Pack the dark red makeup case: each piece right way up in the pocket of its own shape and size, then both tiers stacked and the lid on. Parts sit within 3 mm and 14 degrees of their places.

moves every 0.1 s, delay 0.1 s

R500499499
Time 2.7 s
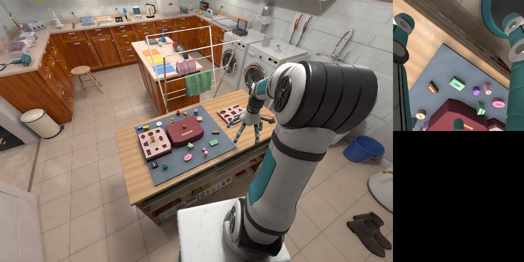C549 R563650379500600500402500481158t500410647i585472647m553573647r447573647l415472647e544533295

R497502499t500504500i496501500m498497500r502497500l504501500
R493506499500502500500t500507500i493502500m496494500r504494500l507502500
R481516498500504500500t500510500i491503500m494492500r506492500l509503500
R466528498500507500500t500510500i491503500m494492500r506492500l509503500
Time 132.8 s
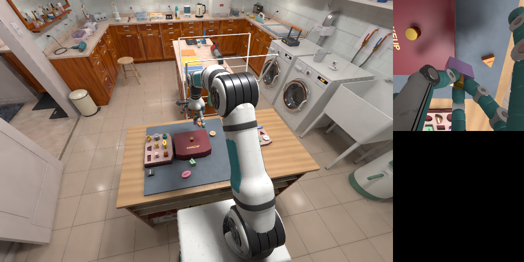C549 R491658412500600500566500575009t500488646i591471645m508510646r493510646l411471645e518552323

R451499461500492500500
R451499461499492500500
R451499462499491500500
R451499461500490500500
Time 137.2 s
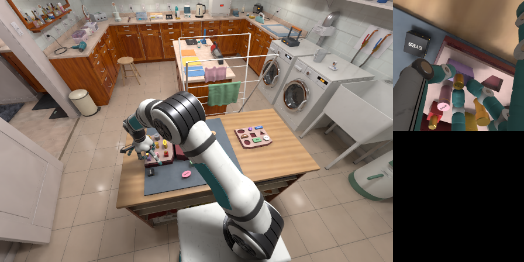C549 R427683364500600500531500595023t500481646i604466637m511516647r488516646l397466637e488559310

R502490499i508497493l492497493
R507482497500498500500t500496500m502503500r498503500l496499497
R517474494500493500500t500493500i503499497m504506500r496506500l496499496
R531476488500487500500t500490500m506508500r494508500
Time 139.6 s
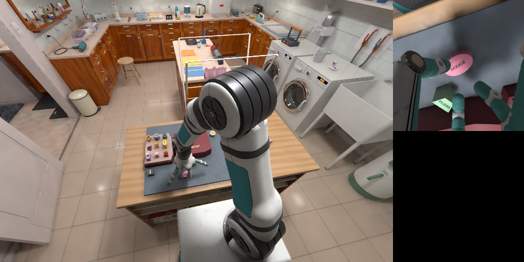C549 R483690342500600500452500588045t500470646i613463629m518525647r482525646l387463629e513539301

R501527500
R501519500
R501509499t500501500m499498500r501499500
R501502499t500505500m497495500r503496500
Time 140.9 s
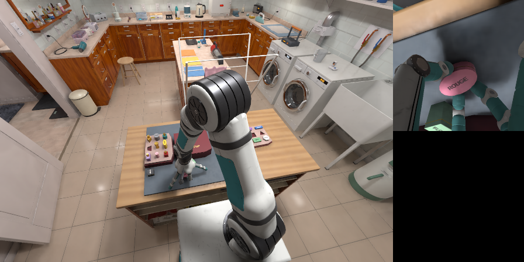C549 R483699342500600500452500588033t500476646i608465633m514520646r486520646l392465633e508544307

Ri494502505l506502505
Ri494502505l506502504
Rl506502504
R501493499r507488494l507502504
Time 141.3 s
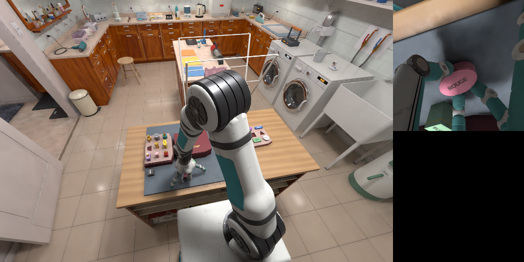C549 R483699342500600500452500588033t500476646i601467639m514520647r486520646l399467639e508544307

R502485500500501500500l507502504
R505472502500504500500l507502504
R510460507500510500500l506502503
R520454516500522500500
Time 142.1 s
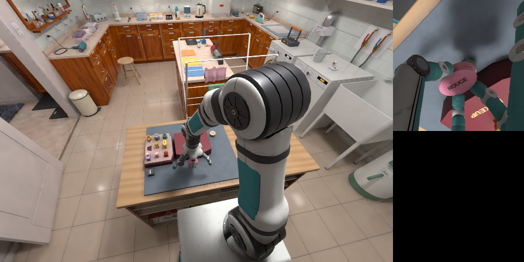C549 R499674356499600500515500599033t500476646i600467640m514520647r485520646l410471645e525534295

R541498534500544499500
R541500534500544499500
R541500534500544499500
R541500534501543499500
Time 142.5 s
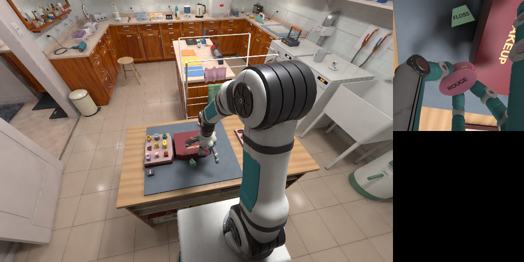C549 R514674369500600499567501574033t500476646i600467640m514520647r485520646l410471645e530537303

R541499533501542500500
R541499533501541500500
R541500533500540499500m493487494l501500501
R541500534500540499500
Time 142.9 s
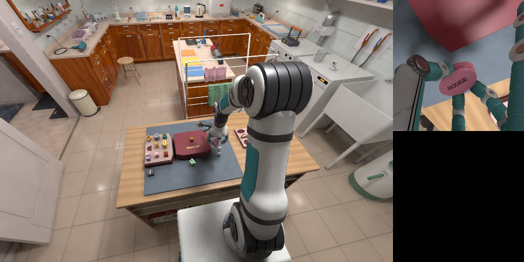C549 R532674384499600499598501520033t500476646i600467640m514520647r485520646l410471645e536541312

R540499534501540499500
R540499533501539499500
R540499533500538499500
R540499533500538500500
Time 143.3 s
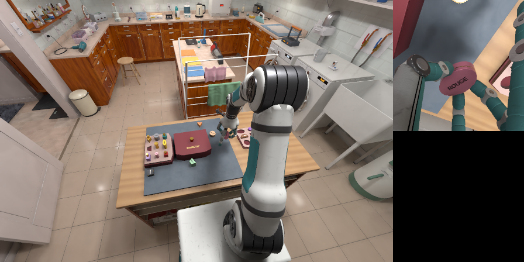C549 R551674400500600499589500455033t500476646i600467640m514519647r486520646l411471645e543548321

R540500534501538500500
R541501533501537499500
R540506533501536499500
R537518531501533499500
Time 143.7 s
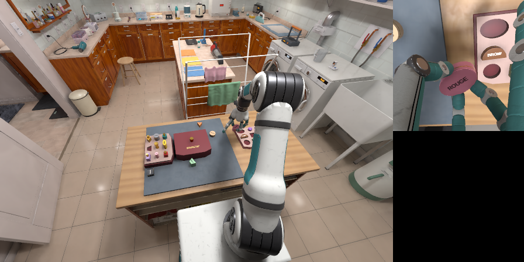C549 R566675413500600499557500418033t500476646i600467640m514519647r486520646l411471645e551558331

R532531527500529499500
R521539518500520500500
R511540509501511500500
R504529502
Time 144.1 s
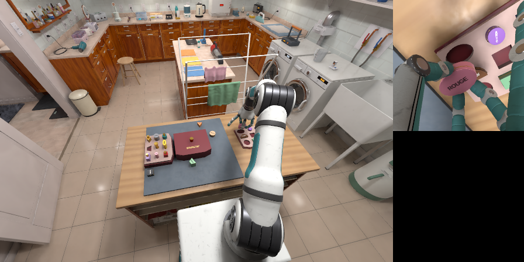C549 R578689423499600499523499403033t500476646i600467640m514519647r486520646l411471645e557574340

R500515499
R499505499
hold
hold
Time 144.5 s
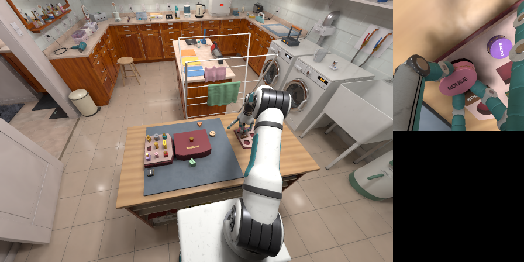C549 R579695424500600500522500402033t500476646i600467640m514519647r486520646l411471645e557576342

hold
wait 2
R498499499
hold
hold
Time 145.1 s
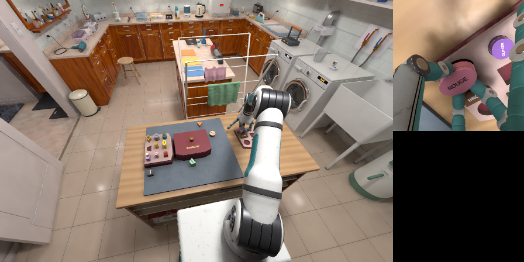C549 R578696424500600500522500402033t500476646i600467640m514519647r486520646l411471645e557576342

hold
R500500498501500499500m493486493r506487494
R500501498502499497500
R499502499501499497500
R499502499
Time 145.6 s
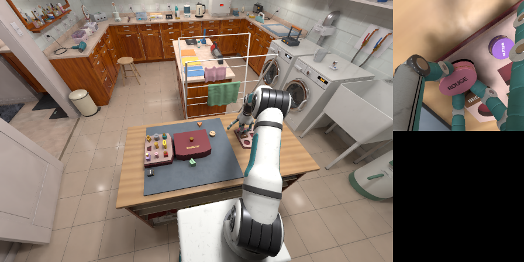C549 R578696424502600501523501403033t500476646i600467640m514519647r485520646l411471645e556575341

R500502499
R501502499
R501502499
R500502498
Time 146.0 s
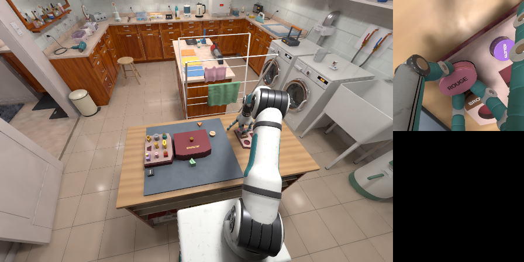C549 R578698424503600501523500403033t500476646i600467640m514519647r485520646l411471645e556576342

R500503498
R500503499
R500502499
hold
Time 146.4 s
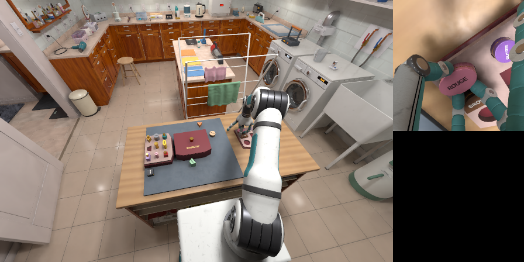C549 R578699424503600501523500403033t500476646i600467640m514519647r485520646l411471645e556577342

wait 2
Rt500508496m496493497r503494497
Rt500499500m500499500r500499500
Rm500501500r500501500
Rm501501500r499501500
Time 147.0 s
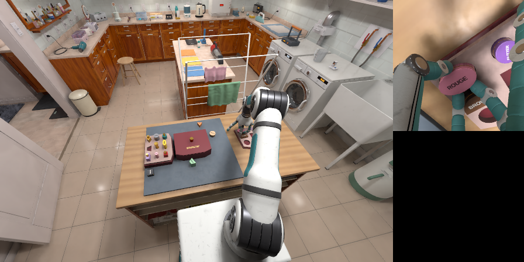C549 R578699423503600501523500403035t500473647i600467640m515520647r485520646l411471645e556577342

Rt500500499m501501500r499501500
Rm501501500r499501500
Rt500496500i501500499m503504500r497504500l498500499
Rt500494500i507498495m505506499r496506500l488496493
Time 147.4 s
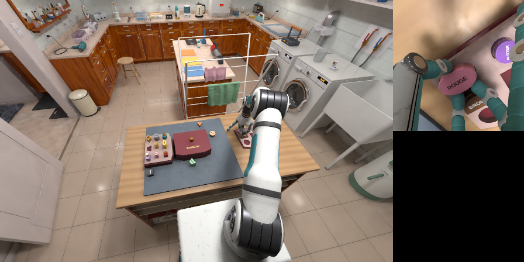C549 R578699423503600501523500403039t500472646i600468640m516521647r484522646l411471645e556577342

Rt500496500m504505499l487496492
Rt500499500i508497493m502502500r498503500l487496492
R498496498i507498494l488496491
R494491497501498500500i506498494m499500500l489497491
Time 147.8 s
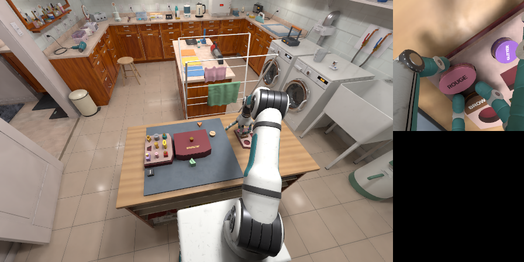C549 R578698423503600501523500403048t500468646i609465632m519526647r481526646l394465635e556577342

R482480493500495500500t500503500i505498496m498498500r502498500l492497493
R467467488500491500500t500505500m496496500r503496500
R453457483500486500500m497496500l498499498
R445453479499484500500t500505500m497496500r502497500
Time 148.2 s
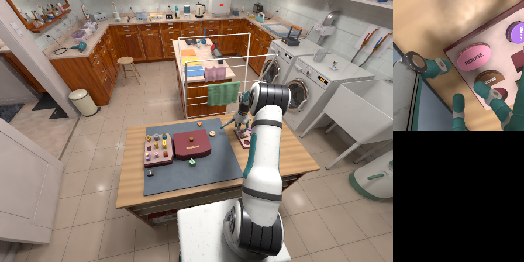C549 R565687419503600502536501407040t500473646i613463629m516523647r483523646l387463629e549564336

R442454478499482500500t500504500m497496500r502497500
R441457478498481501500m498497500r502497500
R441466478498481501500t500502499m499498499r501499500
R441479478499481501500t500507497i497501503m496494497r503495498l503501503
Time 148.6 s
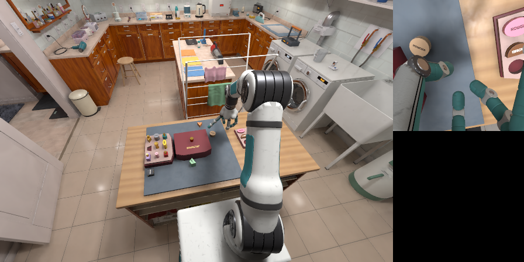C549 R540669410503600501560500420033t500477646i613463629m514519647r485521646l387463629e538550324

R441490478499480501500t500500501i500501500m500499500r501498500l499500500
R442496478498480501500t500502499i499501501m498498499r502498499l501500501
R442499478498480501500t500496501i501500499m502502501r500501501l499500499
R442500478499480502500t500498501i503499497m501502501
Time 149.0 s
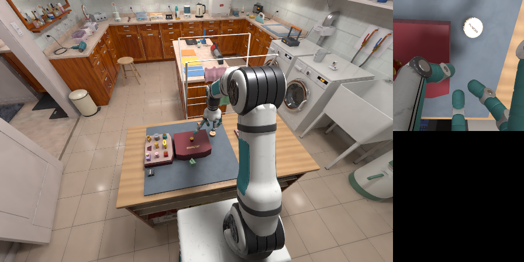C549 R514667401502600500581499441027t500479645i610465632m512517646r487519646l389464631e528546318

R445499478500481502500l497499497
R451499481500482501500l497499497
R463499485499486501500
R478499491499492501500
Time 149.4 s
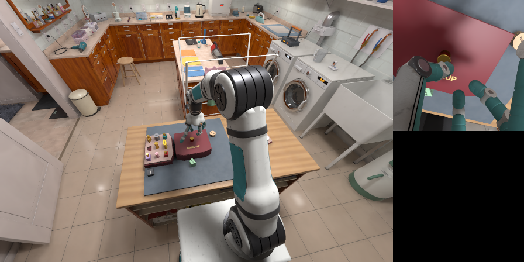C549 R493667393501600500593499464031t500477647i611464631m513519647r486519646l389464631e521545315

R491499496500496501500
hold
hold
hold
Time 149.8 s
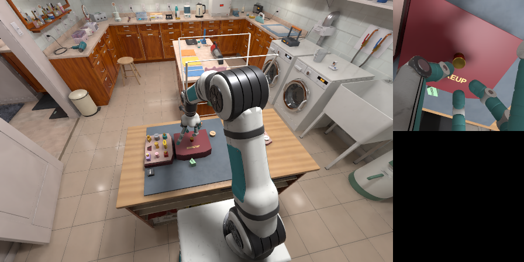C549 R490667392500600500594500467031t500477647i611464631m513519647r486519646l389464631e519545314

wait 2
R503499499
hold
R502499500
hold
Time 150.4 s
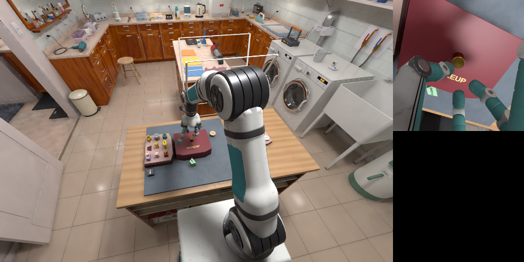C549 R491667392500600500594500467031t500477647i611464631m513519647r486519646l389464631e520545314

hold
R501502499
R501506499
R501515499
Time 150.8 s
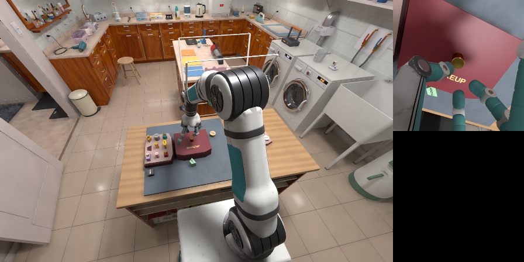C549 R491668393500600500594500467031t500477647i611464631m513519647r486519646l389464631e519545315

R501524499
R501528499
R501527499
R502518499
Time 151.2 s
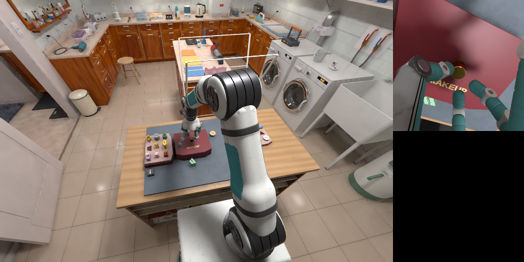C549 R491678392500600500594500467031t500477647i611464631m513519647r486519646l389464631e517550320

R502509499t500502500i502499498m499499500r501499500l499500498
R501503499t500506500m497496500r502496500
hold
Rt500506500m497496500r503496500
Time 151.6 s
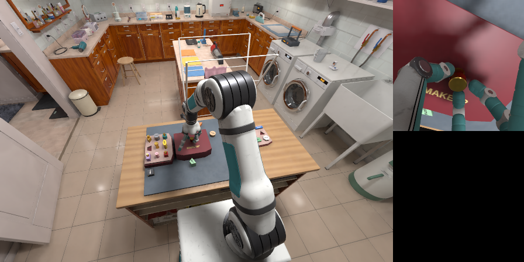C549 R491682392500600500594500467025t500480647i612464630m512517647r487518647l391465632e517551321

Rt500501500m497496500r503496500
Rt500500499m500499500r502498500
R502499499t500513493i499500501m494491494r506492495l497499497
Rt500525485i496501503m488483487r511484488l500499500
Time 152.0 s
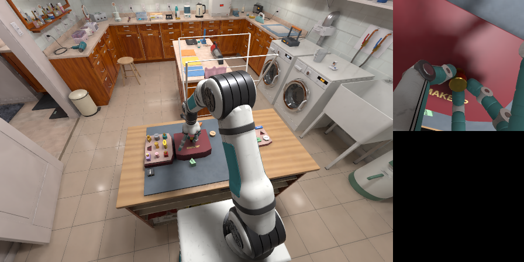C549 R491682392500600500594500467020t500482647i612464630m511514647r489515647l392465633e517551321

Rt500531478i493502506m484478482r515479482l503501503
Rt500530478m484478482r515478482l505502504
Ri494502505m484478481l506502504
Ri494502505r515478482l505502504
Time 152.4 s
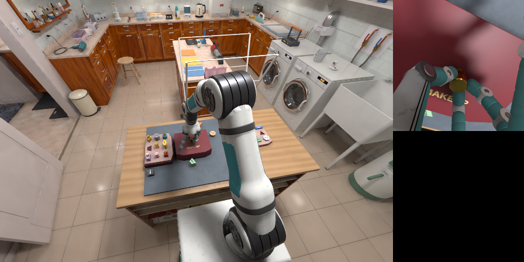C549 R491682392500600500594500467018t500484646i606466636m510514646r490514646l397466637e517551321

Ri494502505l506502504
Ri494502504l506502504
Ri498501502l503501502
Ri499500501l503501502
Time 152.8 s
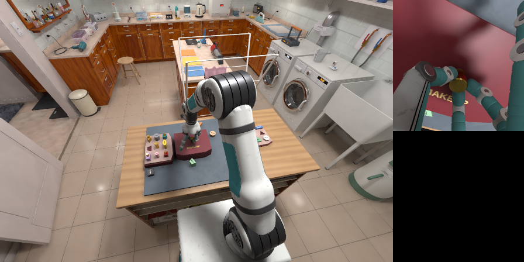C549 R491682392500600500594500467017t500484646i599468640m510514646r490514646l402468641e517551321

R501497499i498501501
Ri499500500
hold
hold
R501494499
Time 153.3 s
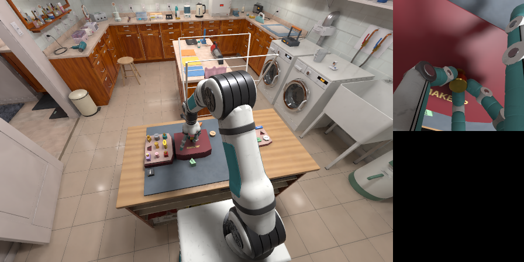C549 R491682392500600500594500467017t500484646i594469644m510514646r490514646l404469643e517551321

R501489499
R501477499
R501466499
R504463498500497500500
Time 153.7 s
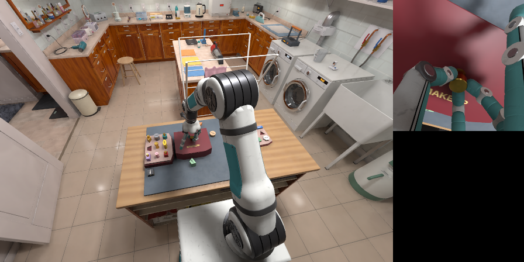C549 R491676392500600500594500467017t500484646i594469644m510514646r490514646l404469643e519547317

R508468495500493500500
R516480491499485500500
R523490486499476500500
R529496482500470500500
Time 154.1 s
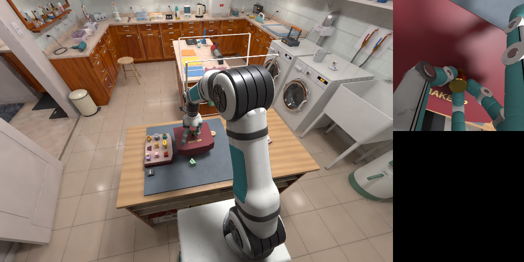C549 R495665390500600500599500483017t500484646i594469644m509514646r489514646l404469643e523542311

R533498480500467500500
R534499480499466500500
R534498480499466500500
R534498480500466500500
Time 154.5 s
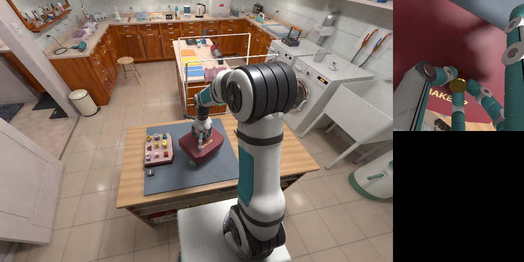C549 R509665382500600500595500532017t500484646i594469644m509514646r489514646l404469643e529537304

R534498479500466500500
R534498479500467500500i506499496m485477482r517478481
R533499480500468500500
R532500481499469500500
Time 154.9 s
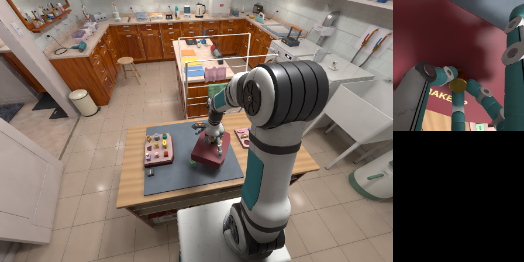C549 R524665372499600500563500577017t500484646i595470643m510514646r490514646l404469643e534534296

R530502482499471500500
R523511486500478499500
R516520490500486499500
R508527494500493500500
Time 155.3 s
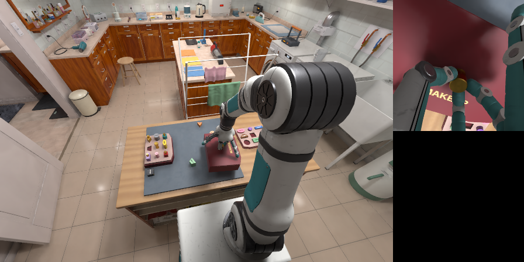C549 R534670366500600499534501594017t500484646i595470643m510514646r490514646l404469643e536534296

R503528498500497500500
R501520499
R501510499
hold
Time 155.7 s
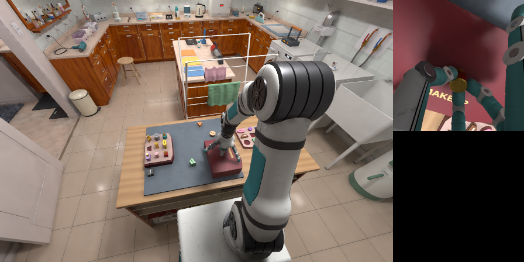C549 R535679365500600499532501595017t500484646i595470643m510514646r490514646l404469643e537537303

R500499499
hold
hold
hold
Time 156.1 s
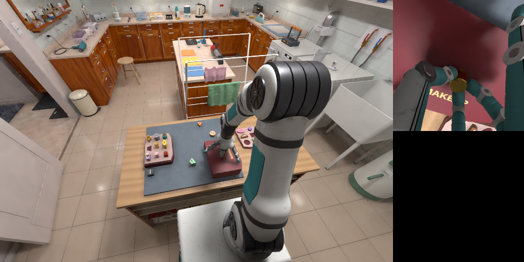C549 R535680365500600499532501595017t500484646i595470643m510514646r490514646l404469643e537537303

hold
R501499499
R501500499
hold
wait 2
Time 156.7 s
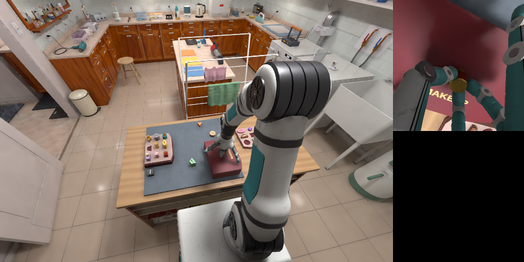C549 R535680365500600499532501595017t500484646i595470643m510514646r490514646l404469643e537537303

R501499499
R501501499
R501503499500501500500
R501504499
R500502499
